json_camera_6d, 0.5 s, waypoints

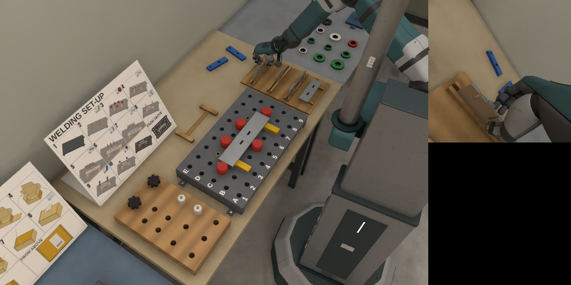R 208 -332 1704, 14 42 90, -83 -45 34, 23, tips 15 28 124, 24 66 125, 6 66 125. Base. Camera 2050, 0 -60 -80
{"arm": {"position": [0.208, -0.332, 1.704], "rotation": [-0.543, 0.790, -0.285, -0.829, -0.448, 0.336], "gripper": 0.023, "thumb": [0.015, 0.028, 0.124], "index": [0.024, 0.066, 0.125], "middle": [0.006, 0.066, 0.125]}, "base": [0.000, 0.000, 0.000]}

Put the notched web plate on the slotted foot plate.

{"arm": {"position": [0.207, -0.328, 1.707], "rotation": [-0.543, 0.790, -0.284, -0.828, -0.449, 0.336], "gripper": 0.015, "thumb": [0.015, 0.032, 0.124], "index": [0.024, 0.062, 0.125], "middle": [0.006, 0.061, 0.125]}, "base": [0.000, 0.000, 0.000]}
